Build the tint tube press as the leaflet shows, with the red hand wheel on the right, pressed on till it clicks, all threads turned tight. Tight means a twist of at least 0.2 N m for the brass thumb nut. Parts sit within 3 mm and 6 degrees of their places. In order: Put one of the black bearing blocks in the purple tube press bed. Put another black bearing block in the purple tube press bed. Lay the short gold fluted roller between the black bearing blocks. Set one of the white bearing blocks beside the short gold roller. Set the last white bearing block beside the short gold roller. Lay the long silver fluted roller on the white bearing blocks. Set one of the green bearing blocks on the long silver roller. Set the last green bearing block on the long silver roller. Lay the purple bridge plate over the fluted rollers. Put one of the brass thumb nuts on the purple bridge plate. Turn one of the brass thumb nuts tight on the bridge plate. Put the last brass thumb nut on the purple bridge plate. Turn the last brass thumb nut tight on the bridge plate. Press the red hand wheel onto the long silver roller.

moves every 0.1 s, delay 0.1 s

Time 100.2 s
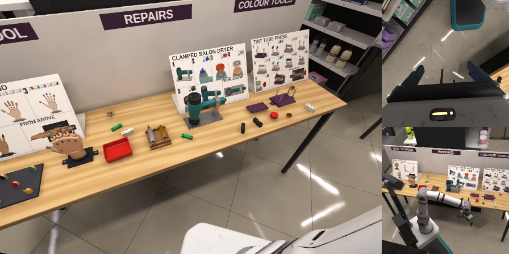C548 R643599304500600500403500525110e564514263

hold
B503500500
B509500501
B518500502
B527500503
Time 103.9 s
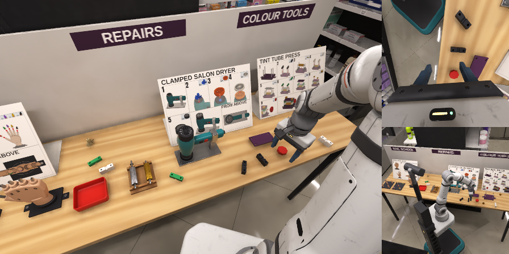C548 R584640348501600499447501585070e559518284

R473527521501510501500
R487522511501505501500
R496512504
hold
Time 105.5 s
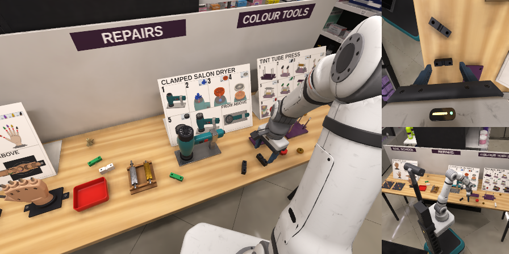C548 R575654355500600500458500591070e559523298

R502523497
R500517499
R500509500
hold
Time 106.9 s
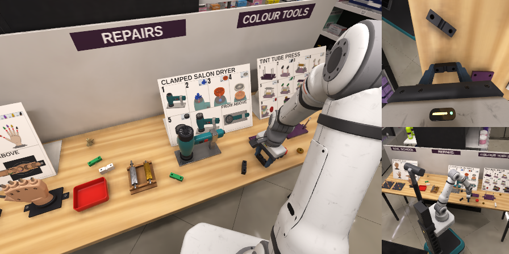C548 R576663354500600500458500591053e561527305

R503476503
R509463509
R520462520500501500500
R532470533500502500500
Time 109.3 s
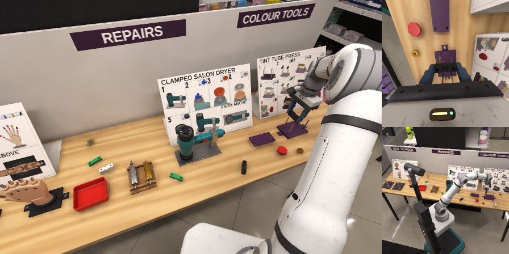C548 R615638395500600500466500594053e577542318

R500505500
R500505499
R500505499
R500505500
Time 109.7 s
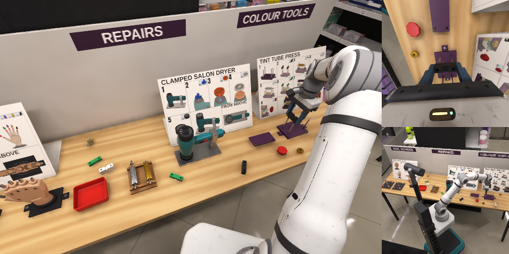C548 R615640394500600500466500594053e578543319

R500505500
R500506500
R500505501
R501505502
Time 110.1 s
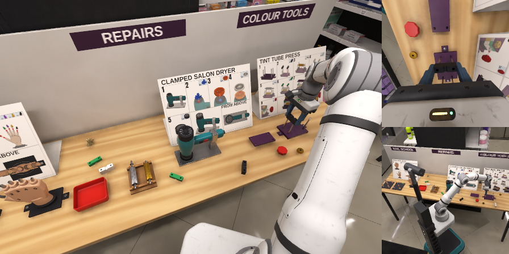C548 R615642395500600500466500594053e578544319

R501504502
R500502499
R499502497
R500503496
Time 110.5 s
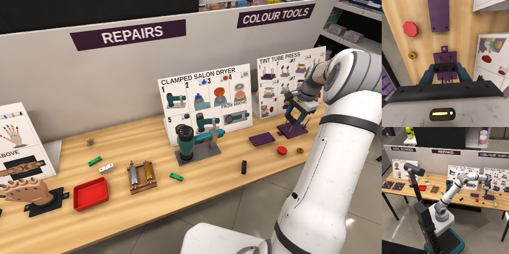C548 R615643395500600501466499594053e578544320

R502503498
R502501499
R499500500
R498501501
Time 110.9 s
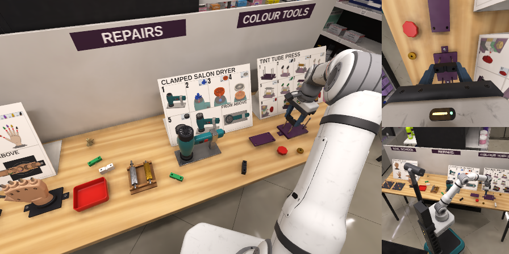C548 R615644394499600501466499594053e579544320

R498502501
R500504500
R501503499
R501502499
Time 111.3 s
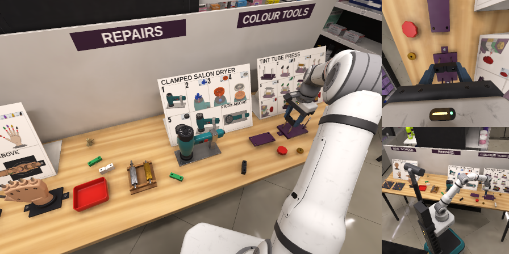C548 R615645395500600500466500594053e578544320

hold
hold
R500504500
R500509500
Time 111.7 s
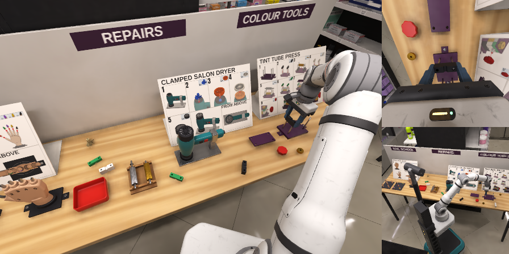C548 R615645395500600500466500594053e579545320

R500517500
R500522500
R500524499
R500524500
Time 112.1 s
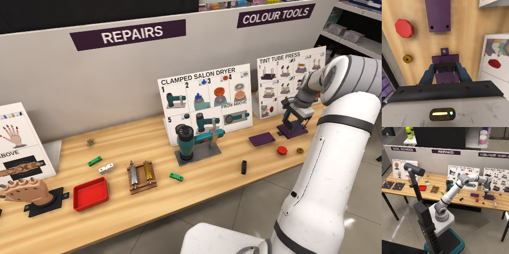C548 R615653395500600500466500594053e579547322

R500519500
R500513500
R500506499
hold
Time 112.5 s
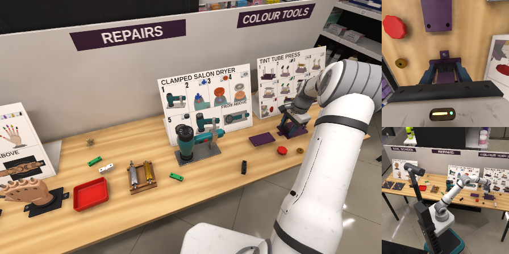C548 R615659395500600500466500594053e581551325

hold
R500500500
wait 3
R500500500500500500513
hold
hold
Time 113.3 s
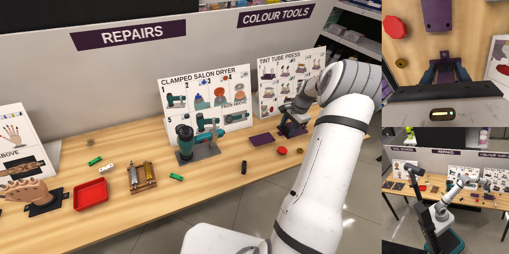C548 R615659395500600500466500594053e581550325

hold
R500497500
R500489500
R500476500
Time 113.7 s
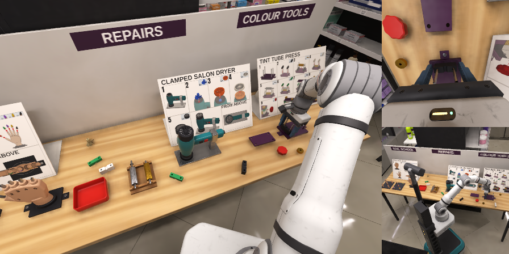C548 R615659395500600500466500594066e581550325

R499458499
R494450495500502500500
R480455484500506500500
R466471472500510500504
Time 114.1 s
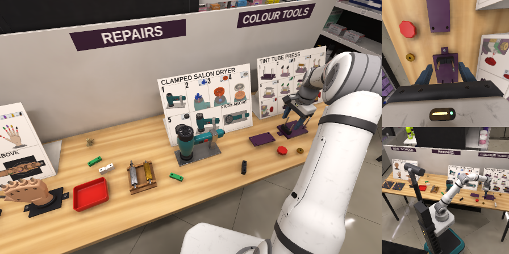C548 R614647394500600500466500594066e578544319

R455490463499513500500
R450503460499514500500
R449509459500514500500
R449509458500514500500
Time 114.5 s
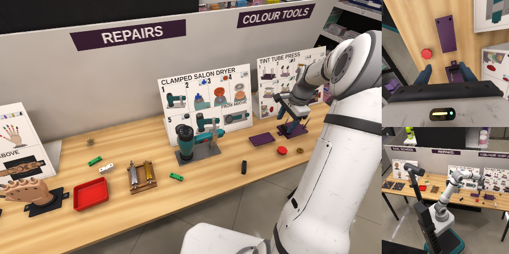C548 R600638383500600500480500598070e568531308

R449509458500515500500
R450510459499515501500
R450510459499514501500
R450509459500514500500
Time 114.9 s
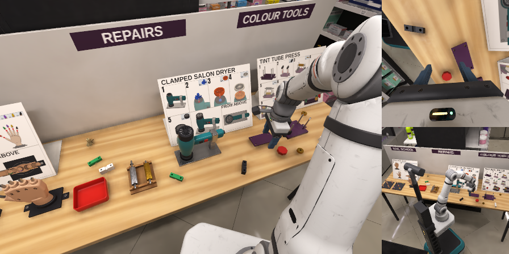C548 R577643363501600500504500600070e558522297

R451509460500514500500
R459510466500512501500
R474514478499508501500
R488514490
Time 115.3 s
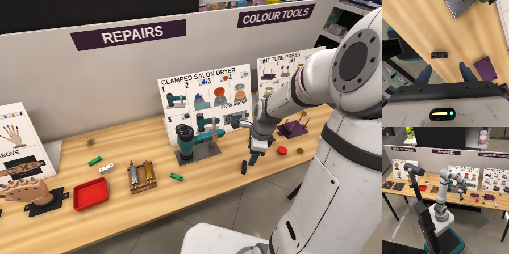C548 R557647347501600500523500597070e550518287

R496509497
hold
hold
hold
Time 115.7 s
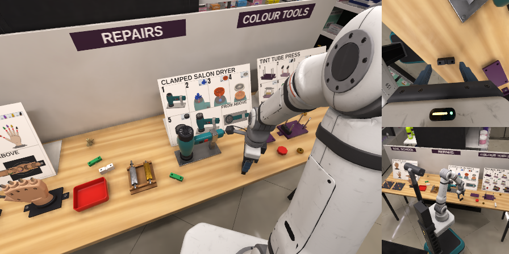C548 R554651344500600500526500597070e549518288

hold
hold
R501506501
R502514501501499500500
R502521501
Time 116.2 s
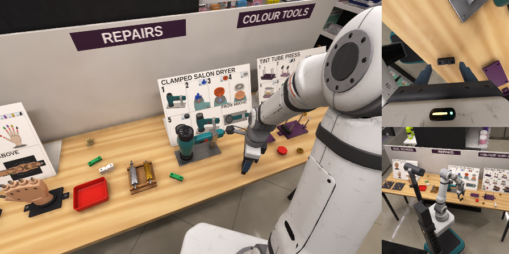C548 R554651345500600500526500597070e549519290

R502524501
R501522501
R500517500
R500509500
